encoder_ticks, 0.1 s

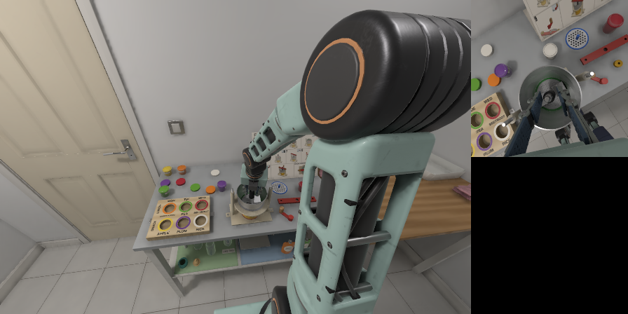R joints 10 12 13 129 -20 23 36, 470 -12 1013, 31 -8 -95, -27 -96 -1, 38. Torso joints 405. Base. Camera 7 124 1557, 80 -10 -59, -13 -99 0
2163,2180,2193,3518,1817,2307,2453,38,405,0,0,2048

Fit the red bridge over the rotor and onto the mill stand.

2171,2166,2201,3516,1832,2321,2438,38,405,0,0,2048
